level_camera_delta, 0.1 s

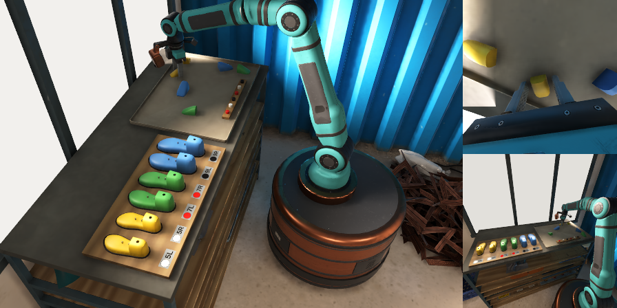R -232 1003 1576, 0 100 -1, 46 -1 -89, 49. Camera 1025, 1 70 72, 100 -1 0

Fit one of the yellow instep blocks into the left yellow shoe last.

R500500501501500501468
